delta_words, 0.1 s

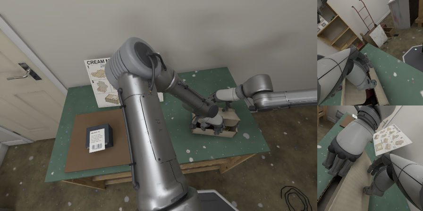R 262 698 417, 0 100 2, -95 -1 31, 46, tips 13 19 134, 25 81 135, 7 81 135, -11 82 131. L 212 734 312, 0 100 0, -99 0 17, 40, tips 14 -23 134, 25 -78 135, 6 -79 135, -11 -79 132. Base. Camera 823, -5 84 54, 100 6 0

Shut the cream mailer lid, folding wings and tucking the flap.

R left 1 down 11 near 11 tipaway 0 close 1t500500500i500500500m500500500r500500500 L left 1 up 2 near 7 ccw 1 open 1t499501500i500500500m500500500r499499500
